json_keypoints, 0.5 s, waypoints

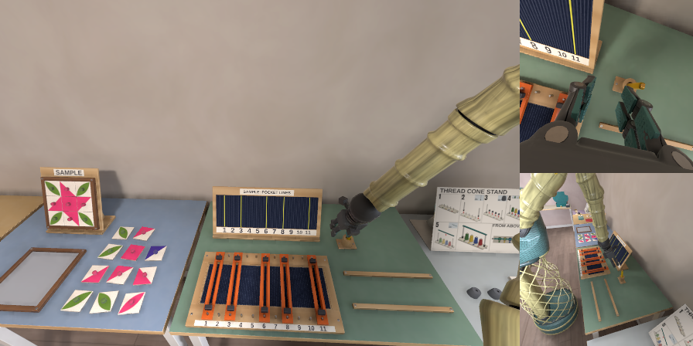R 631 -422 157, 39 -7 -92, -20 -98 -1, 46. Base. Camera 137 -16 833, 80 -14 -59, -17 -99 0
{"arm": {"points": [584.2, -413.2, 267.3, 637.5, -389.1, 157.4, 624.3, -453.9, 156.7]}, "base": [0.0, 0.0, 0.000]}

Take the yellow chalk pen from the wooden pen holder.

{"arm": {"points": [583.4, -479.4, 267.4, 638.9, -456.4, 158.3, 625.5, -521.2, 157.9]}}
